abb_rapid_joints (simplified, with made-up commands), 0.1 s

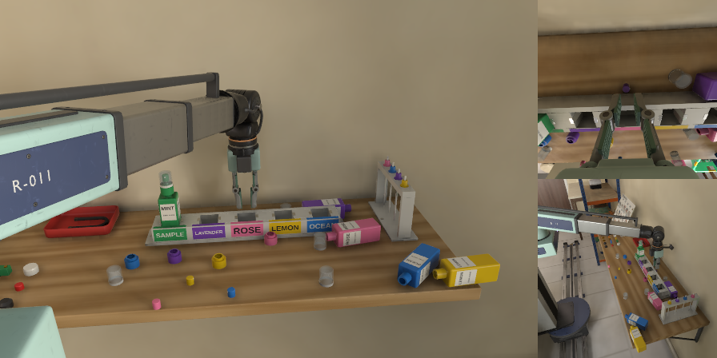R joints 24 82 156 156 0 -83 -24, 747 -315 61, 0 0 -100, 0 -100 0, 20. Torso joints 702. Camera -198 -315 530, 91 -5 -40, -7 -100 -3
MoveAbsJ [24.2,82.3,156.0,156.0,-0.2,-82.5,-24.0], v10, fine, tool0;
g_MoveTo 20.5;
Set_torso [702.0];

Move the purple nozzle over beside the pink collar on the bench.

MoveAbsJ [24.1,81.3,157.4,157.4,-0.1,-81.4,-23.8], v150, fine, tool0;
